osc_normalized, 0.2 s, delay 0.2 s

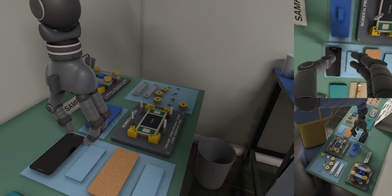R 495 297 862, -1 -1 -100, -77 -64 1, 43, tips 0 -33 177, 15 32 178, -15 32 178. Camera 114 342 1157, 75 -44 -50, -49 -87 4

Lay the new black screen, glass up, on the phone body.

[0.004, 0.088, -0.030, 0.000, 0.000, 0.000, 0.43, 0.000, 0.000, 0.000, 0.000, 0.000, 0.000, 0.000, 0.000, 0.000]
